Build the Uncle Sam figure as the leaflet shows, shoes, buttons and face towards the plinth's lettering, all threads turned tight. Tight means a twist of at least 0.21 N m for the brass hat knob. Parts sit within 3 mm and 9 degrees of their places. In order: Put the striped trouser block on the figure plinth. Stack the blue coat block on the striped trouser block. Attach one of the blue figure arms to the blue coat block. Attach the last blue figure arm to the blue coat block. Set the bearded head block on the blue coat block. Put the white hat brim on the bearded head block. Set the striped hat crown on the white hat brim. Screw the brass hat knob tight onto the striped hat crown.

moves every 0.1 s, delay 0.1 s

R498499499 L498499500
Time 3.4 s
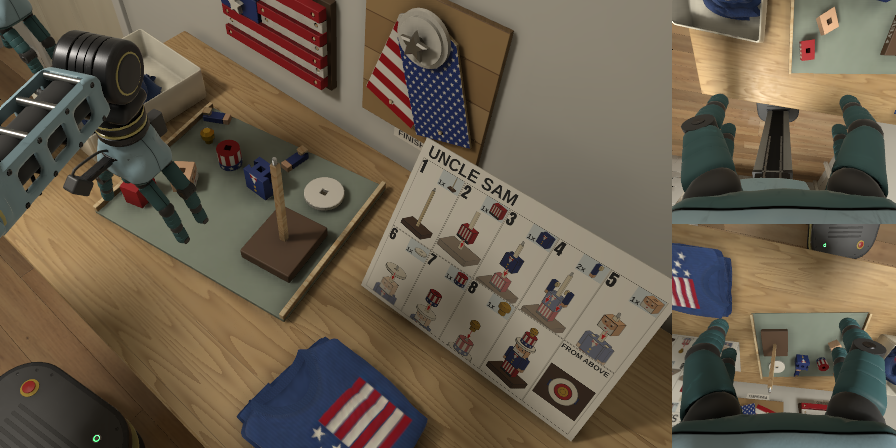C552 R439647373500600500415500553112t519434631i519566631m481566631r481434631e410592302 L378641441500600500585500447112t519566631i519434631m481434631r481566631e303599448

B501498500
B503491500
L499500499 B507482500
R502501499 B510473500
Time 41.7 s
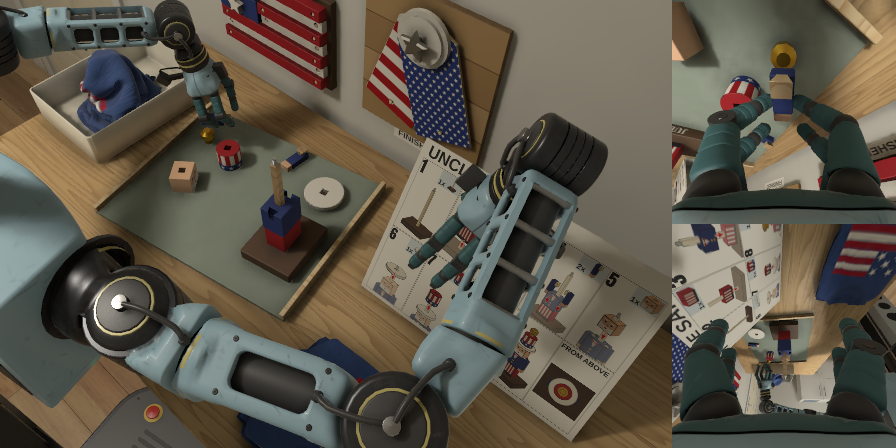C552 R538654365470593523440500420112t519434631i519566631m481566631r481434631e513628293 L441706481525597500506499600017t519515631i519482633m481476631r481523631e357639451

L514504439498485500500
L514515439499485499500
L513523439499485500500
L512527442499485500500
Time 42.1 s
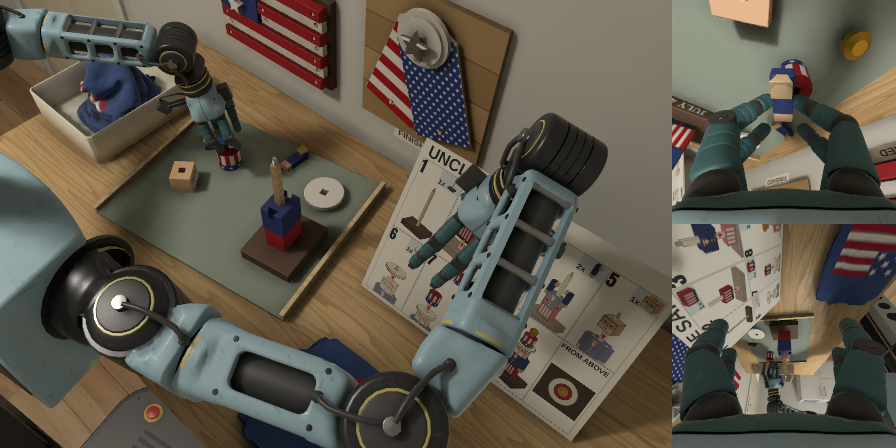C552 R538654365470593523440500420112t519434631i519566631m481566631r481434631e513628293 L446704460525597504487499599017t519515631i519482633m481476631r481524631e357638451

L511528447499487500500
L509528458499489499500
L506526470499492499500
L503522482
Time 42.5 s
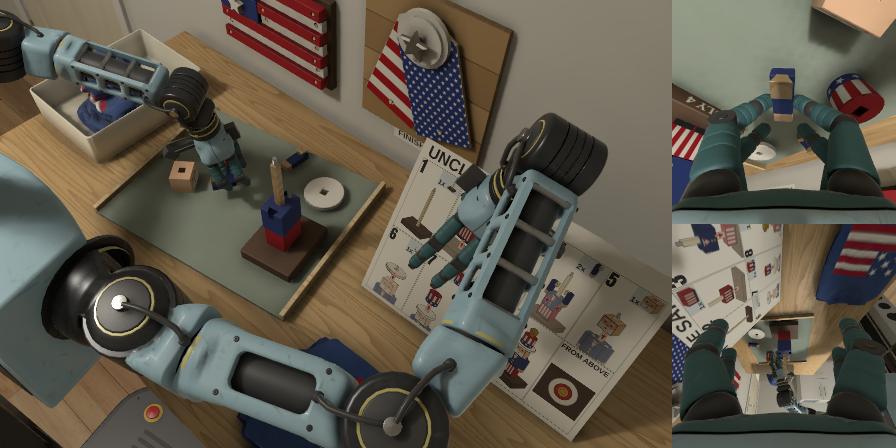C552 R538654365470593523440500420112t519434631i519566631m481566631r481434631e513628293 L450713443524597507473499596017t519515631i519482633m481476631r481524631e363642449

L501517491
L499512497
L499507499
hold
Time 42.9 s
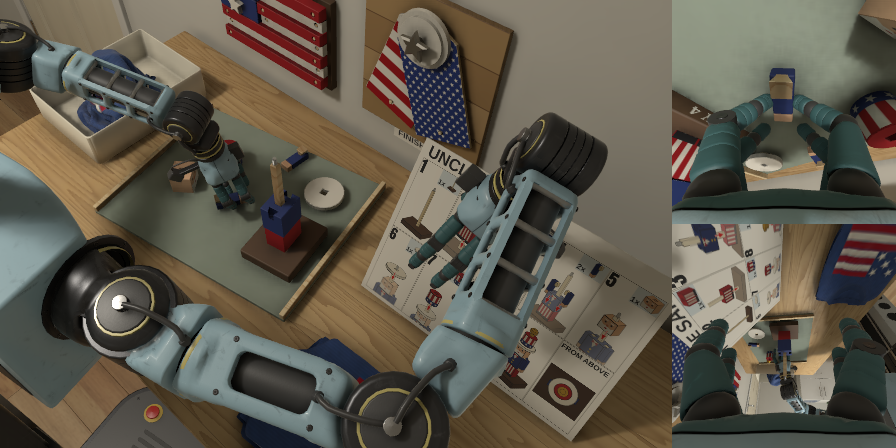C552 R538654365470593523440500420112t519434631i519566631m481566631r481434631e513628293 L451719439524597508469500595017t519515631i519482633m481476631r481524631e365645448

hold
hold
L499500500
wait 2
R495499503500495500500t500506500i500494500m500494500r500506500 Lt500500501i500502499
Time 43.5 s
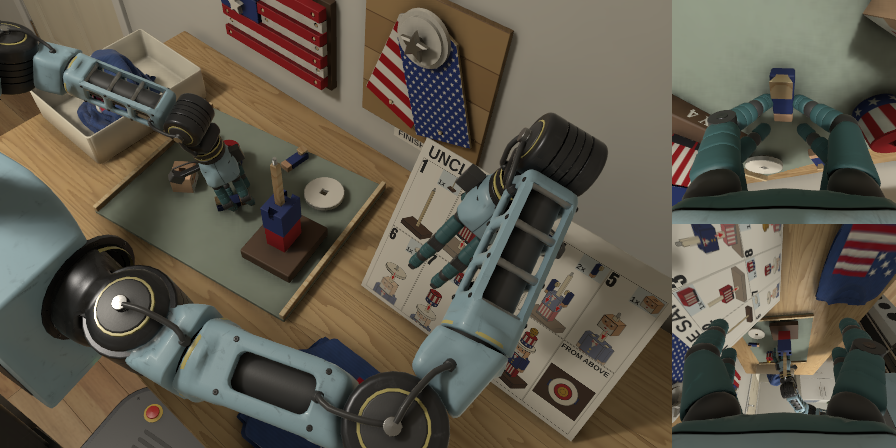C552 R538654365470593523440500420112t519434631i519566631m481566631r481434631e513628293 L451720439524597507469500595017t519515631i519482633m481476631r481524631e365646448

R490499507500489500500t500512500i500488500m500488500r500512500 Lt500500501i500501500
R481499514500478501500t500512500 Lt500501500i500499500m500499500r500501500
R474499520501468501500t500511500i500489500m500489500r500511500 Lt500502499i500497500m500496500r500504500
R467500526501459502500t500511500i500489500m500489500r500511500 Lt500504499i500495500m500494500r500506500
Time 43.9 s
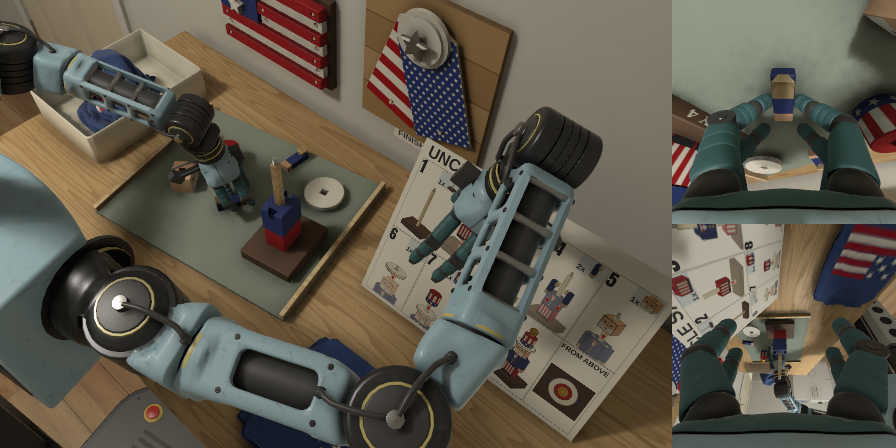C552 R536654366467593520448500415096t519445631i519556632m481556632r481444632e514627295 L451720439524597507469500595020t519517632i519481633m481476631r481524631e365646448

R462500530501454503500t500511500i500489500m500489500r500511500 L498499499t500511500i500489499m500494500r500506500
R459500532500450503500t500511500i500489500m500489500r500511500 L497495499t500509500i500492499m500499500r500501500
R458499533500449503500t500511500i500489500m500489500r500511500e508492551 L495489499i500496499
R456499533499448503500t500511500i500489500m500489500r500511500e504485552 L490479501501502500500
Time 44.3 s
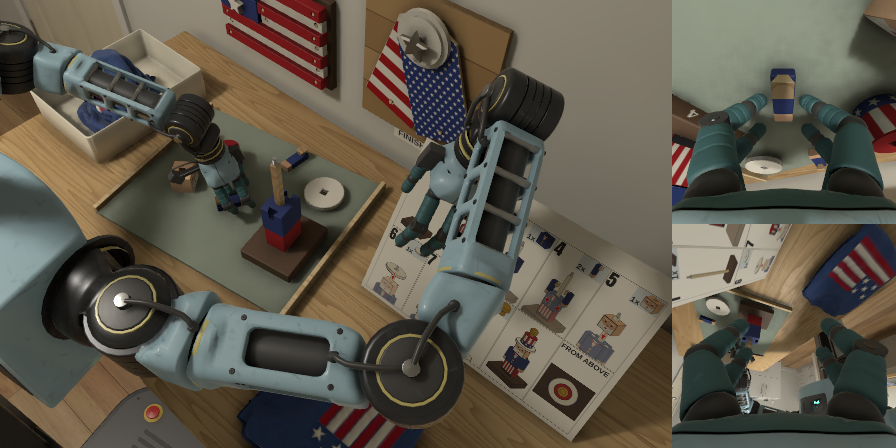C552 R526654375460592503492500400071t519457631i519545632m481545632r481455632e517626306 L451720439524597508469500595037t519526631i519473632m481471631r481529631e365646448

R456499533499448504500t500512500i500489500m500489500r500511500e500477555 L483470504501505499500i500501499
R456499533499448503500t500505500i500489500m500489500r500511500e495471555 L473464510501509499500
R456499532499449503500t500505499i500495499m500495499r500505499e490468556 L463461517500514498500
R456499532498449502500i500495499m500495499r500505499e485469557 L454460524500518498500
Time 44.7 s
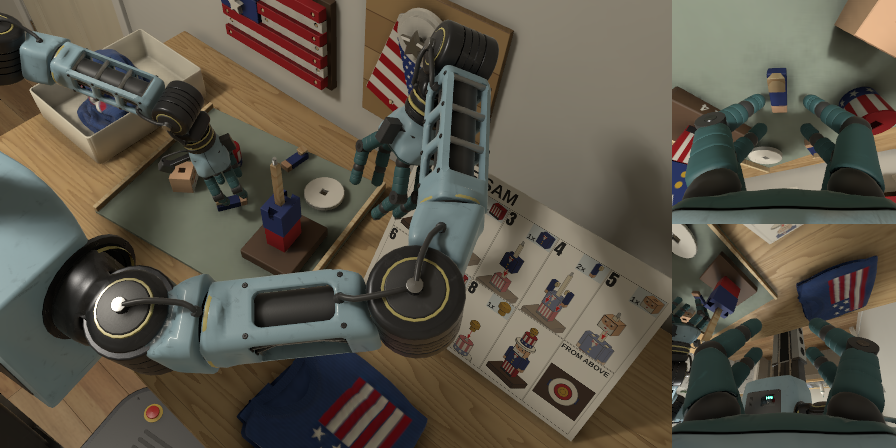C552 R513654385462590479547499412046t519470632i519532632m481532632r481468632e518620323 L447712440525597507473500596038t519527631i519473631m481472631r481528631e360642450

R456500532498449502500t500507498i500492498m500492498r500508498e480471558 L448460528500521497500
R456502532498448502500t500501500i500499500m500499500r500501500e475474559 L445460530500523497500
R456506532498448502500t500506499i500491498m500491498r500509498e470476557 L444461532500524497500
R455513531497448501500t500498501i500501501m500501501r500499501e464475556 L444461532500524497500
